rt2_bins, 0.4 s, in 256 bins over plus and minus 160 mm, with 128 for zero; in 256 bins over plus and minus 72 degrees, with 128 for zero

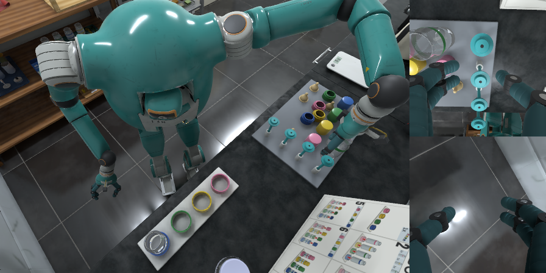R 148 -386 465, 35 -37 -86, -15 -93 34, 61, tips 0 -39 145, 12 39 146, -12 39 146. L 411 436 967, 1 0 -100, 41 -91 0, 49, tips 0 33 146, 12 -33 147, -12 -33 147. Base. Camera 576 -50 1536, -48 19 -86, 33 94 3

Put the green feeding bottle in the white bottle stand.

0 128 128 128 128 128 128 132 128 128 128 128 128 128 128 128 128 119 190 124 128 128 128 155 128 128 128 128 128 128 128 128 128 128 128 128
